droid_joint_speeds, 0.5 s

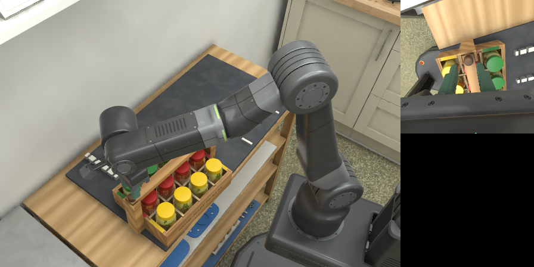R joints -37 31 73 0 75 -29, 511 263 217, 0 0 -100, 92 -40 0, 32. Torso joints 426. Base. Camera 158 679 1056, 25 -59 -77, -91 -42 3

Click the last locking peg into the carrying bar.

[-0.14, -0.21, -0.04, 0.00, 0.26, 0.14, 0.71, 0.000, 0.000, 0.000, 0.000]
